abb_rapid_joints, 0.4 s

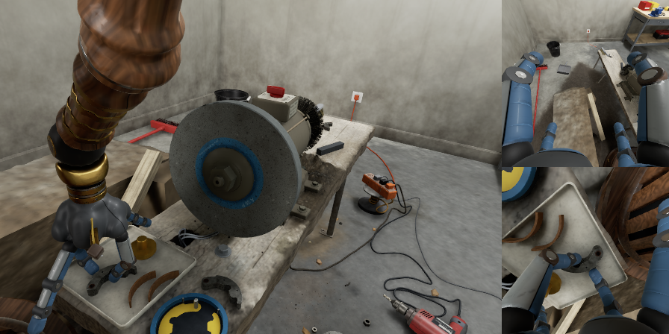R joints -74 -37 22 85 16 -52 -27, 243 -270 23, 1 0 -100, 29 96 0, 29, tips 0 -24 179, 145 0 158, 0 24 179, -146 0 158. L joints 80 31 -74 134 57 -75 128, 641 195 726, 66 -56 -50, -13 -74 66, 195, tips 0 110 179, 110 0 179, 0 -110 179, -110 0 179. Torso joints 417. Base. Camera -216 -546 519, 89 0 -46, 3 -100 7
T_ROB_R: MoveAbsJ [-73.8,-36.6,21.7,84.9,16.1,-51.6,-27.3], vmax, fine, tool0;
T_ROB_R: g_MoveTo 29.0;
T_ROB_R: Set_thumb [0.0,-24.3,178.7];
T_ROB_R: Set_index [145.5,0.1,157.6];
T_ROB_R: Set_middle [0.0,24.3,179.3];
T_ROB_R: Set_ring [-145.9,0.0,157.8];
T_ROB_L: MoveAbsJ [80.3,30.7,-74.3,133.9,57.3,-75.2,128.4], vmax, fine, tool0;
T_ROB_L: g_MoveTo 195.4;
T_ROB_L: Set_thumb [0.0,109.7,178.9];
T_ROB_L: Set_index [109.8,0.0,178.8];
T_ROB_L: Set_middle [0.0,-109.8,178.8];
T_ROB_L: Set_ring [-109.8,0.0,178.8];
Set_torso [417.3];
Set_base [0.0,0.0,0.0];

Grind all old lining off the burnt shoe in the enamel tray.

T_ROB_R: MoveAbsJ [-80.0,-38.3,21.4,85.0,17.1,-49.9,-36.0], vmax, fine, tool0;
T_ROB_R: g_MoveTo 28.8;
T_ROB_R: Set_thumb [0.0,-24.3,178.6];
T_ROB_R: Set_index [145.5,0.1,157.5];
T_ROB_R: Set_middle [0.0,24.7,179.3];
T_ROB_R: Set_ring [-145.8,0.0,157.9];
